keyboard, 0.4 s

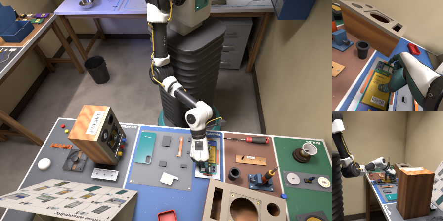R 110 834 311, 25 96 -11, -17 -7 -98, 49, tips 16 3 124, 15 91 125, 6 43 74, -10 40 66, -21 39 60. Base. Camera 867, -7 81 59, 100 9 0

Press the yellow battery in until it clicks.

> d1 r26 x1 thumb 0 -1 0
